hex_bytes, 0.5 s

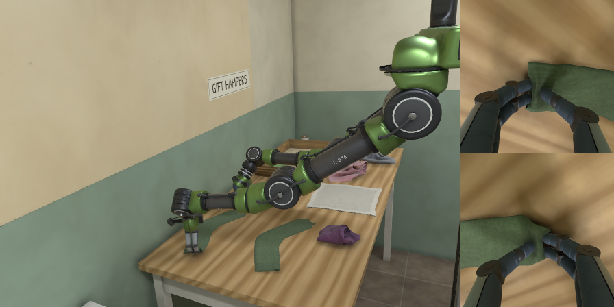R -4 702 1457, -7 100 -4, 85 8 53, 13, tips 0 -13 146, 12 17 147, -12 17 147. L -187 702 1170, 0 100 7, 6 -7 100, 12, tips 0 14 146, 12 -16 147, -12 -16 147. Base. Camera 1500, -2 29 96, 100 8 0

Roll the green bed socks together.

8057C68028767FC7E7FF08008618048007A67F88007AD7F780D82C80B79880C7FFFFF8007A580180084D7F680084D7F7800800800
